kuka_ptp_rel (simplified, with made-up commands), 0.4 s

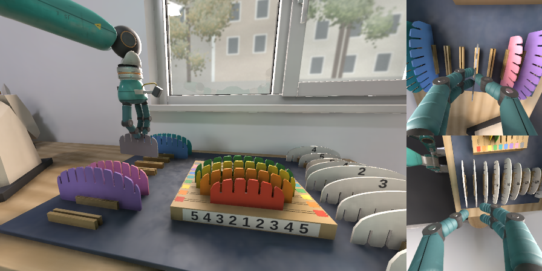R joints 123 100 -75 124 113 -95 52, 398 -304 265, 7 1 -100, 100 1 7, 19, tips 0 -19 145, 12 18 147, -12 18 147. L joints 117 77 -93 94 -79 76 -138, 558 291 137, 7 0 -100, -100 -2 -7, 0, tips 0 8 145, 12 -7 147, -12 -8 146. Torso joints 398. Base. Head 12 12. Camera 189 19 218, 96 20 -21, 21 -98 0

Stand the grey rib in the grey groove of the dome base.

R: PTP_REL {A1 -0.27, A2 -0.06, A3 -0.20, A4 0.00, A5 -0.17, A6 0.26, A7 -0.08}
R: GRIP(19.6)
L: PTP_REL {A1 6.44, A2 -7.58, A3 1.74, A4 -4.33, A5 3.10, A6 6.39, A7 5.20}
SET_torso({t1 1.2})
